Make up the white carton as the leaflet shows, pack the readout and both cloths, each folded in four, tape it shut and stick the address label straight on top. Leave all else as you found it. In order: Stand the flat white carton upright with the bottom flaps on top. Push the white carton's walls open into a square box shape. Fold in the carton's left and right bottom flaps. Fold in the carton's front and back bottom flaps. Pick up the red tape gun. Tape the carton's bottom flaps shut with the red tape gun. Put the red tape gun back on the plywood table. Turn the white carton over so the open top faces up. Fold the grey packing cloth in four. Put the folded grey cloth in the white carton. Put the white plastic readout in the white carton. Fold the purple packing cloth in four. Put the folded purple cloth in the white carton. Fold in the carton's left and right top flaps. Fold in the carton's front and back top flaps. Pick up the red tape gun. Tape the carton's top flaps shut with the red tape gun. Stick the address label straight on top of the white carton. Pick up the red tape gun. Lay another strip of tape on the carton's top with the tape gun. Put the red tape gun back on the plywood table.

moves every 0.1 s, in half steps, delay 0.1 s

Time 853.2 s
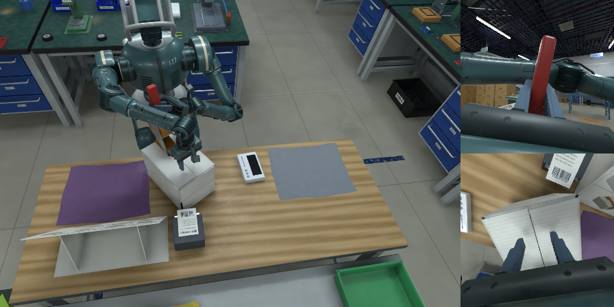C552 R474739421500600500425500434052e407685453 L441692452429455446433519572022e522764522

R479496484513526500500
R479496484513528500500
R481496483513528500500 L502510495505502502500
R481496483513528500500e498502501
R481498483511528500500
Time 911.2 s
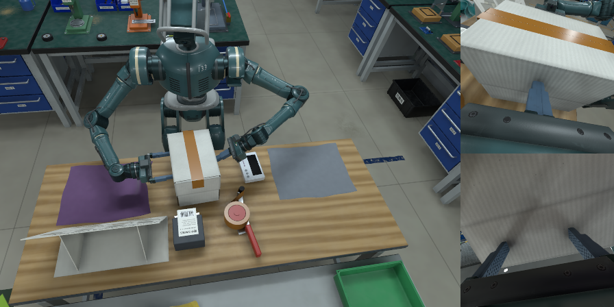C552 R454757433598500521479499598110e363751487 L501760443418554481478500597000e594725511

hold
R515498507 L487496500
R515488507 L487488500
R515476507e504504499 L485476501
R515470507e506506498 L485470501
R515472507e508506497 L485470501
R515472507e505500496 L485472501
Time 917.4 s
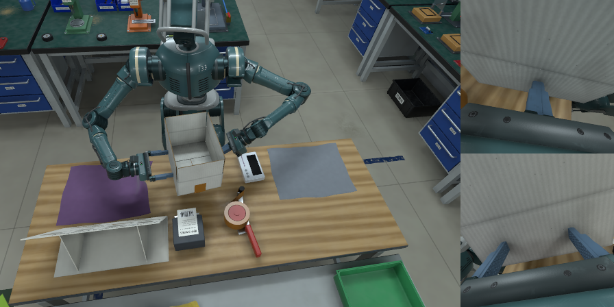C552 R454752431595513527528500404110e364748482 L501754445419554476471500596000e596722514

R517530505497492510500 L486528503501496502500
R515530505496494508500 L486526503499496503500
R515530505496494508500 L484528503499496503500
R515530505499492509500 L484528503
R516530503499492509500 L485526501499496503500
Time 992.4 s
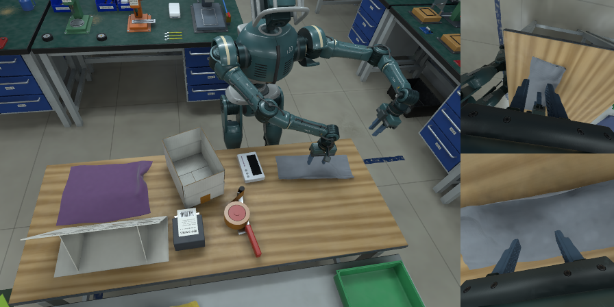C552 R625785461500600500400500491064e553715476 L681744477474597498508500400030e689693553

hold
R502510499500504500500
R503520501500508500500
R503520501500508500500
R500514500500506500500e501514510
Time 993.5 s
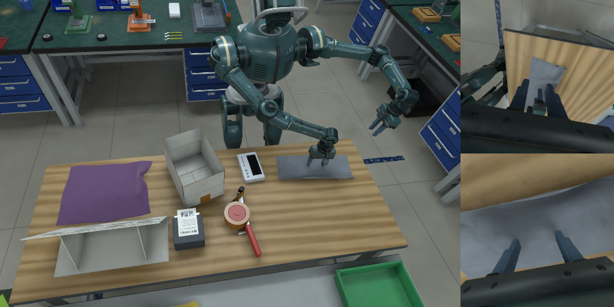C552 R626790461500600500400500496064e554718479 L681744477474597498508500400030e689693553

Re494512489 L500520500e501514502
Re493518486 L500526500e501526502
Re493518486 L500530500e500532500
R499500498e494518489 L500530500e500532500
Re495516491 L500526500e500526500
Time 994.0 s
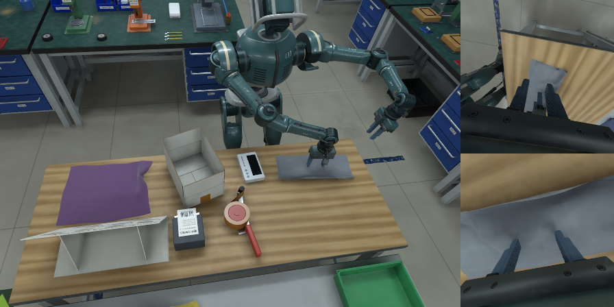C552 R625790461500600500400500496064e553722476 L681751477474597498508500400030e689698553

L500518500e500516500
R500500500 L500508500e500508500
Le500502500
hold
hold
R502506499
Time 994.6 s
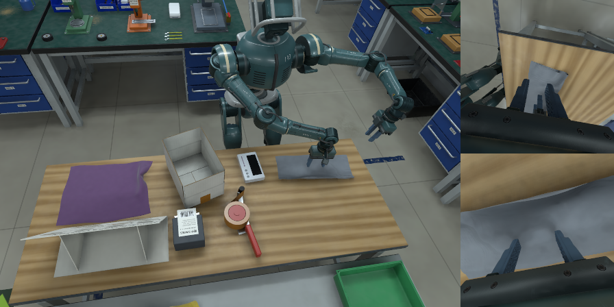C552 R625790461500600500400500496064e552724475 L681754477474597498508500400030e689702553

R502510499500502500500
R503512501
R503512501
R502510499500502500500
R502510499
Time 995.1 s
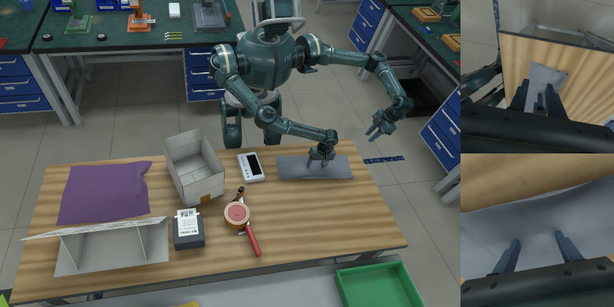C552 R626793461500600500400500497064e553725476 L681754477474597498508500400030e689702553

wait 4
R500504500
R500506500
hold
hold
hold
R498506501500500500496
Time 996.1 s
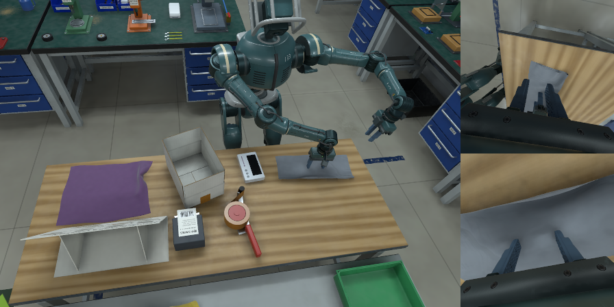C552 R626793461500600500400500498064e554725477 L681754477474597498508500400030e689702553

hold
hold
hold
R498504501501500502494
hold
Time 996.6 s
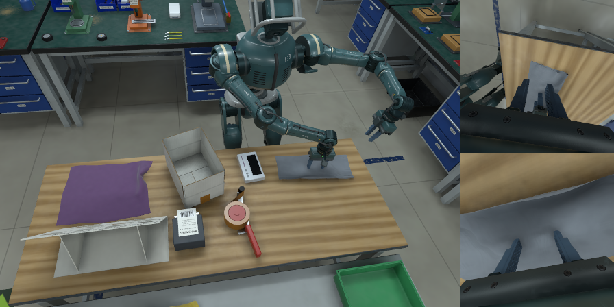C552 R626793461501600500400501498056e553726476 L681754477474597498508500400030e689702553

hold
hold
R498504501499500503497
hold
hold
hold
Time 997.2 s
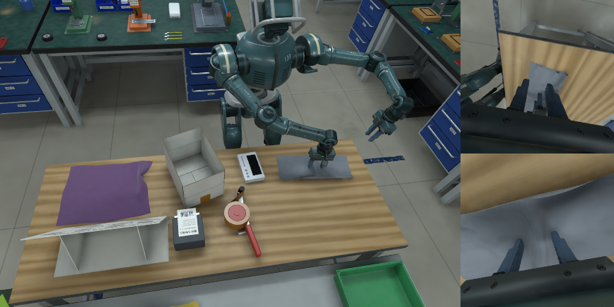C552 R627793461501600500400501498051e553726476 L681754477474597498508500400030e689702553

R498506501501500502495
hold
hold
hold
R496504501501500502496
hold
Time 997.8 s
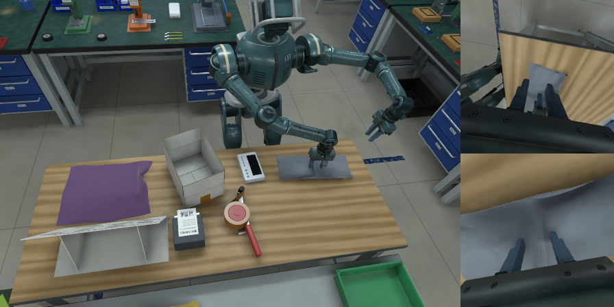C552 R627793461501600500400501498043e554726477 L681754477474597498508500400030e689702553

hold
hold
R498506501501502502496
hold
hold
hold
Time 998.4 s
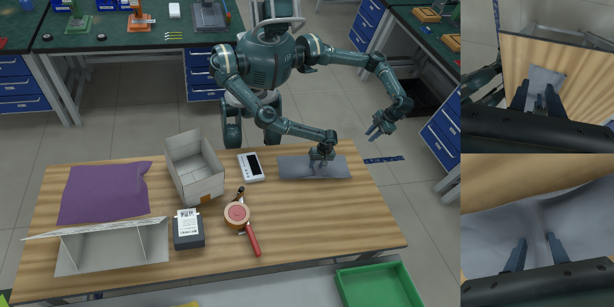C552 R627793461501600500400501499039e554726477 L681754477474597498508500400030e689702553

R498504501501500502496
hold
hold
hold
R498506501500500500495
hold
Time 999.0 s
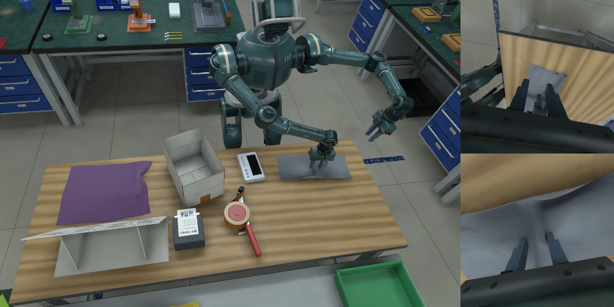C552 R627793461501600500400501498035e554726477 L681754477474597498508500400030e689702553

hold
hold
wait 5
R496504501501500502496
hold
hold
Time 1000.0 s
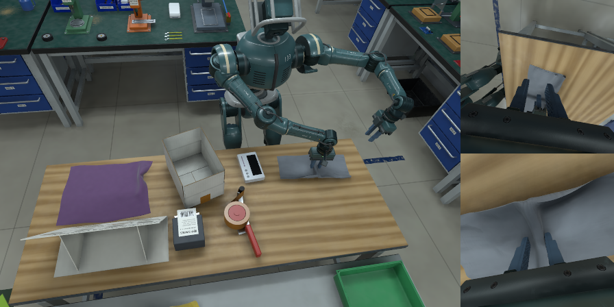C552 R626793461501600500400501498027e553726476 L681754477474597498508500400030e689702553

hold
R498504501499500503496
hold
hold
R498504501500500500495
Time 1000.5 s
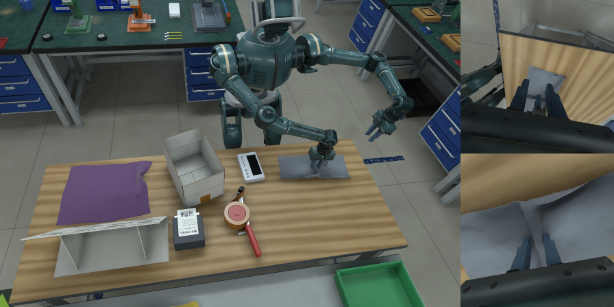C552 R626793461500600500400500498023e553726476 L681754477474597498508500400030e689702553

hold
hold
hold
R500504500501500502496
hold
hold
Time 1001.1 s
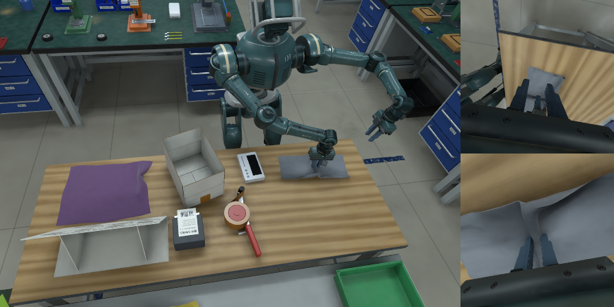C552 R626793461500600500400500498015e553726476 L681754477474597498508500400030e689702553

hold
R498504501500500500493
R498504501500500500493
R501506502500500500494
R501506502500500500494
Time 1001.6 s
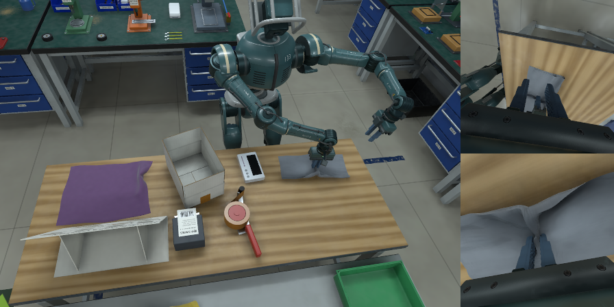C552 R626793461500600500400500498011e553726476 L681754477474597498508500400030e689702553

R501504502502500499495
R500506500502500499495
R500506500500500500495
hold
R501506502
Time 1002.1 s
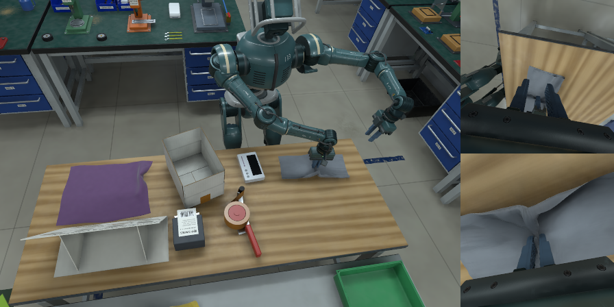C552 R626793461501600500400501498009e553726476 L681754478474597498508500400030e689702553

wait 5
R501504502
R501502502
hold
R503500501
hold
R500496500
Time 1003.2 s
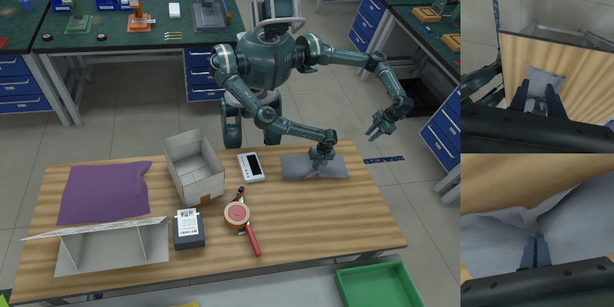C552 R626793462500600500400500498003e553726476 L681754477474597498508500400030e689702553

R500484500
R500474500
R500470500
R499470498
R499468498
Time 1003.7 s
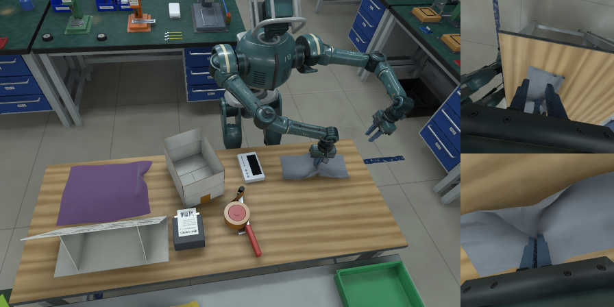C552 R626788462501600500400501498003e552724474 L681754477474597498508500400030e689702553

R500468500
R500470500
R500472500
R500482500
R500494500
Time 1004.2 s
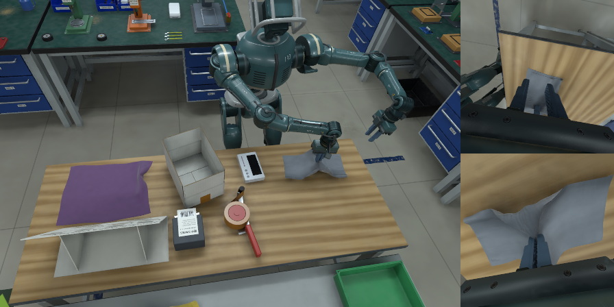C552 R626780462501600500400501498003e551720472 L681754477474597498508500400030e689702553

hold
hold
hold
R500482500
R500464500
R497456499
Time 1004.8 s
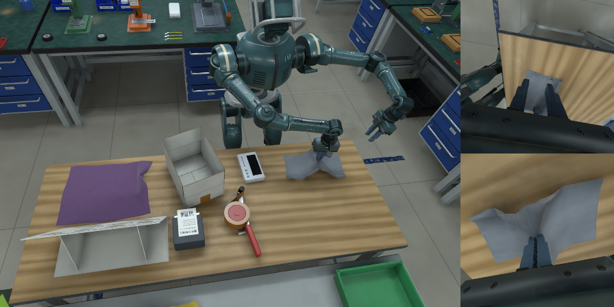C552 R626776462501600500400501498003e551719472 L681754477474597498508500400030e689702553

R497456499
R499458498e502474493
R500458500e500474494
R497458499e500478494
R497458499e502478495
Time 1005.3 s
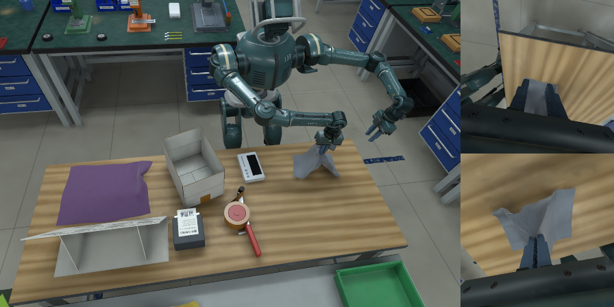C552 R626764462501600500400501498003e550713470 L681754477474597498508500400030e689702553

R498458501e502476495
R498458501
R498458501
R499456498
R499456498
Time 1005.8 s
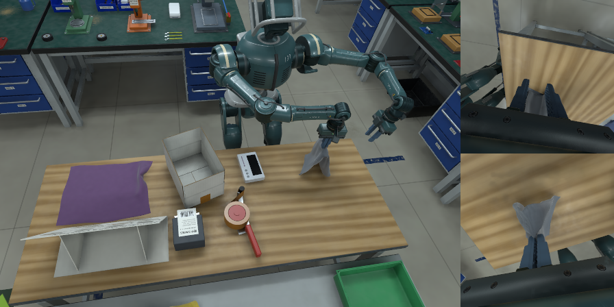C552 R625752462501600500400501498003e550707468 L681754477474597498508500400030e689702553

R498458501
R498458501
R499460498e503470501 Le500500500
R499476498e504478501
Re502490499
